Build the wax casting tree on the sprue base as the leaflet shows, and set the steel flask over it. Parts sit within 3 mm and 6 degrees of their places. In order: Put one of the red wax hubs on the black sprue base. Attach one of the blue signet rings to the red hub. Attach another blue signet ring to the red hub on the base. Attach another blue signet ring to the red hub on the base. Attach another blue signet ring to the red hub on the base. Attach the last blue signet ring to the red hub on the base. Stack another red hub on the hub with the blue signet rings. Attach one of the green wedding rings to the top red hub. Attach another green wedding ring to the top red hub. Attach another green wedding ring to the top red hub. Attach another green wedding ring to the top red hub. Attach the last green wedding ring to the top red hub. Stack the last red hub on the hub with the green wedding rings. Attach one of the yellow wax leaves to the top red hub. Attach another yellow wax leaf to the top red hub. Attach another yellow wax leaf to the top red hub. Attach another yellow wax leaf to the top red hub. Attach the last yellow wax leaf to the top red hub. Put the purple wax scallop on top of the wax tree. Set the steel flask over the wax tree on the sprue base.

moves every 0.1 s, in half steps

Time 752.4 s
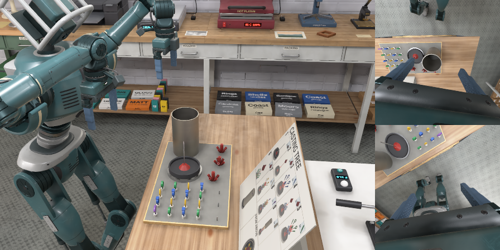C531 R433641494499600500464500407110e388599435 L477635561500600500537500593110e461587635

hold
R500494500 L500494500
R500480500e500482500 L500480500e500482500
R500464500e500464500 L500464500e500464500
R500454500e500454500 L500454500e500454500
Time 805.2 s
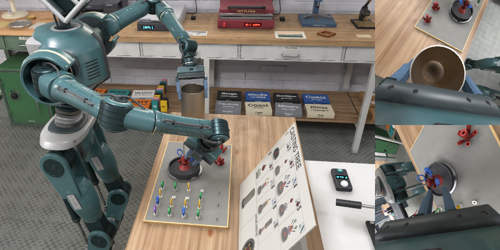C531 R495694509462582544578553467024e447625473 L499682600507583444401500487099e457603687

R447508427491484468500e423466419
R443512424493484467500e413476423
R443512424493484467500e403484429
R443510424491484466500e397488437
R443510424490482467500
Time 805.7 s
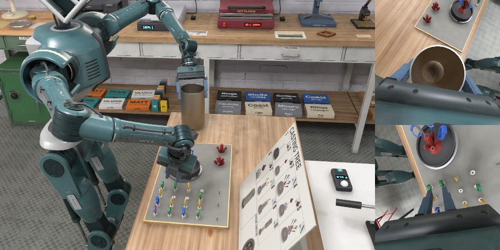C531 R481696491482592534593527476024e423619453 L499682600507583444401500487099e457603687

R444512425491482468500
R448512430493484470500
R462514448494488475500
R477514470495492484500
R491510488497496490500
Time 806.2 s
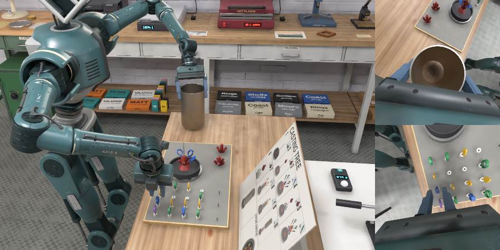C531 R470700476502596527599501488024e400621445 L499682600507583445401500487099e457604687

R498504496
hold
hold
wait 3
R497504500
R496510502
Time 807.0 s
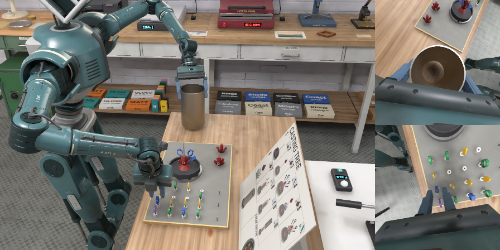C531 R470701475503596527599501488024e399621445 L499682600507583445401500487099e457604687

R498516503500500503500
R499518502
R500518500
R498516499
R497512500
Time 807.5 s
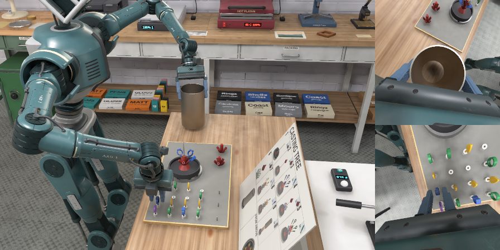C531 R470705476501596527599502488024e401622445 L499682600507583445401500487099e457604687

R500508500
R500504500
hold
R497500500500500500483
hold
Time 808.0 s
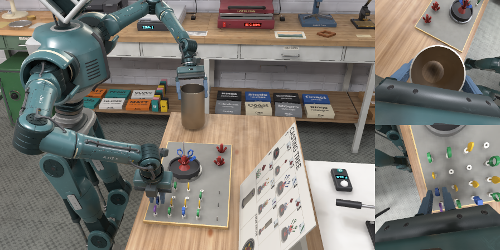C531 R469707476501596527599502488022e402622445 L499682600507583445401500487099e457604687

R500500500
hold
hold
hold
R500500500501500498497
hold
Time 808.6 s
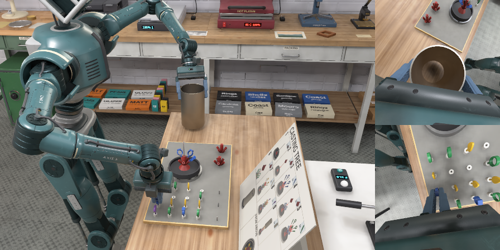C531 R469707476502596527599502488009e402622445 L499682600507583445401500487099e457604687

hold
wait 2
R500492500
R499482502498498499500
R500462507500496493500
R502444517501494486500
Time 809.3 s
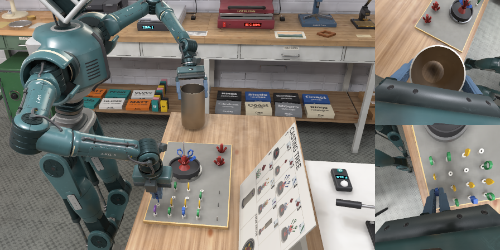C531 R470703477503596527599500489009e400622445 L499682600507583445401500487099e457604687

R504438531501490478500
R508442546502486471500
R512462567501484468500
R518482582501484468500
R521492589503484470500e516496499
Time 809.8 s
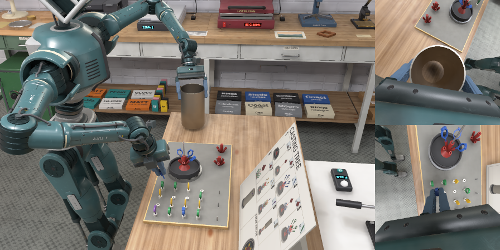C531 R473691491523593529597475501009e393621444 L499682600507583445401500487099e457604687

R519492590503484470500e522496501
R516492591503484470500e529498502
R516494588502486471500e536502505
R520500573502488471500e538502506
R519508555503488477500
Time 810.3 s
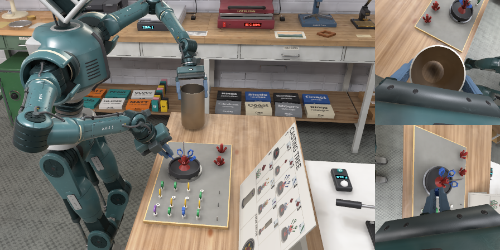C531 R479690515545582536584448514009e402621445 L499682600507583445401500487099e457603687

R514514531502490484500
R512514511501494488500
R506510502
R501504498
hold
hold
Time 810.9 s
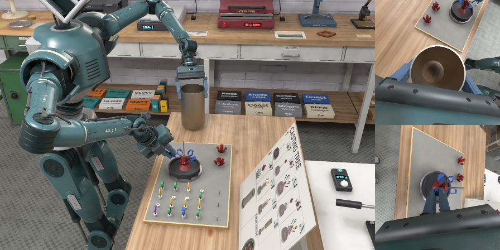C531 R481693518548579538580443517009e405622446 L499682600507583444401500487099e457603687

hold
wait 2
R500500500499500502500
R500502500498502503500
R503504502495502504500
R503506502494502505500
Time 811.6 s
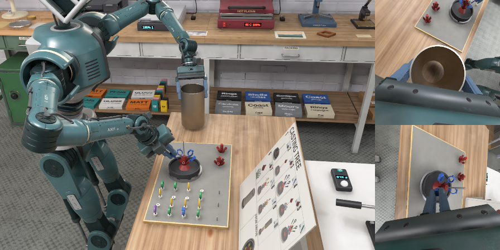C531 R481694518547581536582445517009e407622447 L499682600507583445401500487099e457603687

R505508504495500506500
R504508501
R504508501500500500500
R503508500501500496500
R504508501500500493500
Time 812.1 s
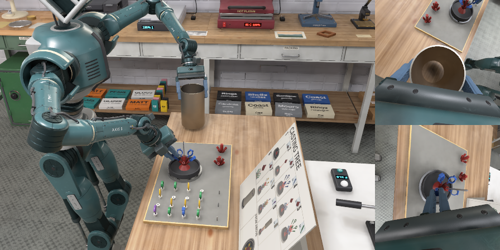C531 R483696518546582535582446518009e410623447 L499682600507583445401500487099e457603687

R503506500502500494500
R500504500501500496500
hold
hold
hold
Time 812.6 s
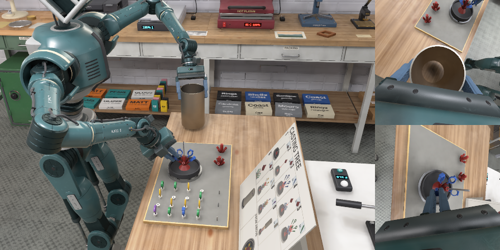C531 R483697518549580535581443518009e409624447 L499682600507583445401500487099e457603687

R500498500500500500515
hold
hold
hold
hold
hold
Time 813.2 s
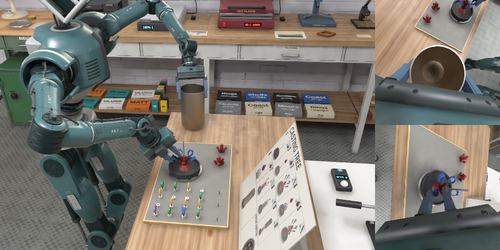C531 R483697518548580535581444518024e410623447 L499682600507583445401500487099e457603687

R491492498
R488484493
R493484467498506509500
R500492440498510519500
R509504416498514526500
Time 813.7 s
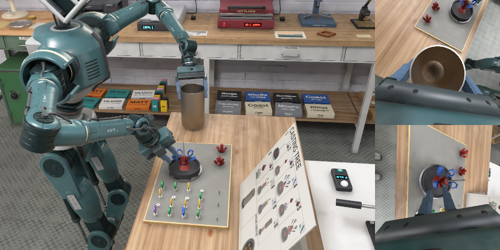C531 R482694512544583532585449515024e405622446 L499682600507583444401500487099e457603687

R515510401497516530500
R518512398496518532500
R519512396497518533500
R519512396497518533500e528490509
R519512396496518532500e537490511
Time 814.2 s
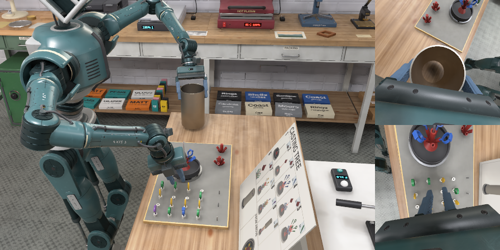C531 R486697484523594525597476501024e407620447 L499682600507583444401500487099e457603687

R518512398495518534500e545496514
R514514405496518532500e554500518
R511516430496514525500
R506516459498508516500
R502512481498504509500
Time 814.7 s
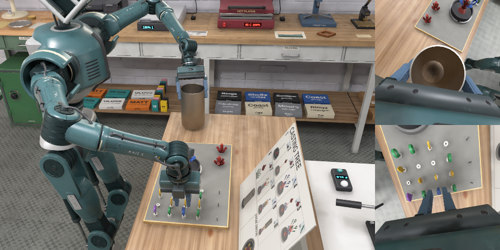C531 R490700465503598521599500489024e418620451 L499682600507583445401500487099e457604687

hold
hold
hold
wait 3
R500504500
R500512497498500499500
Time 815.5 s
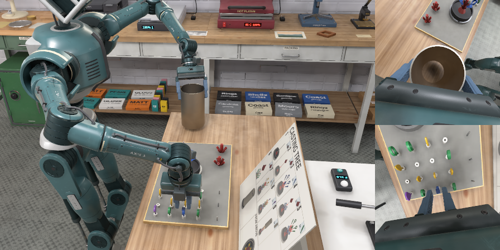C531 R490701463501598520599502488024e419620451 L499682600507583445401500487099e457604687

R500520497
R498522499
R499518502
R500512500
hold
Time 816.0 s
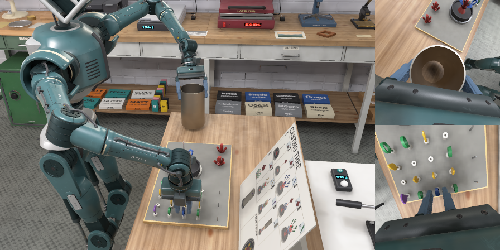C531 R490706463501598520599501488024e420622451 L499682600507583445401500487099e457604687

hold
hold
R500500500501500498483
hold
hold
hold
